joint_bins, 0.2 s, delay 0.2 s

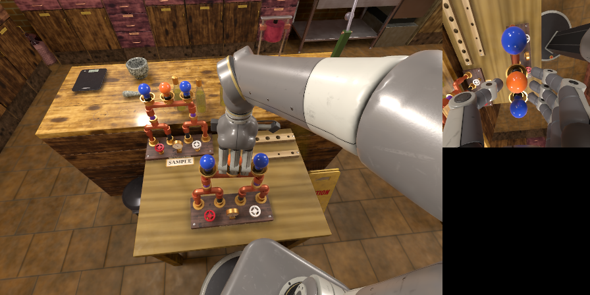R joints -5 1 51 117 -21 73 -173, 294 333 411, 0 0 -100, -89 -46 0, 54, tips 0 -39 176, 30 37 178, 0 38 178, -30 37 178. Torso joints 844. Base. Head 32 55. Camera 1 195 922, 48 30 -82, 53 -85 0

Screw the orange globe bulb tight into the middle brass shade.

184 138 189 129 118 127 128 90 128 128 128 128 128 128 128 128 128 128 128 128 128 128 128 128 128 128
